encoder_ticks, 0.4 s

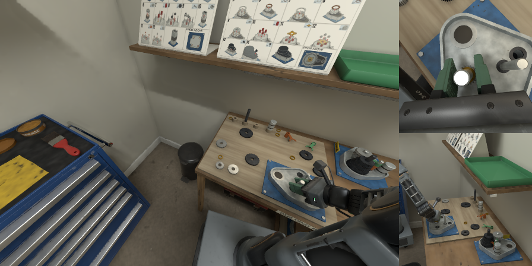R joints 50 3 139 55 59 45, 338 -126 877, 48 51 -71, 73 -69 0, 28. Torso joints 379. Base. Camera 17 189 1408, 67 19 -72, 28 -96 0
2617,2087,3626,2669,2725,2559,28,379,0,0,2048

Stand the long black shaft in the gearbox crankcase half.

2612,2009,3596,2627,2788,2658,33,379,0,0,2048
